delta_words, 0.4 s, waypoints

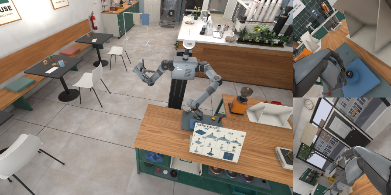R 48 800 1233, 86 -1 -51, -51 10 -86, 96, tips 17 -13 122, 29 106 123, 6 107 125, -18 107 121. L 543 1202 1003, 1 100 -1, -95 1 32, 3, tips 17 -31 108, 25 -58 109, 6 -44 66, -13 -41 59. Base. Camera 1315, 0 67 75, 100 0 0

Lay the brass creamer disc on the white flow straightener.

R right 0 L right 1 down 8 away 1 tipaway 0 close 3t501496498i500503498m500500500r500500500 B500500500
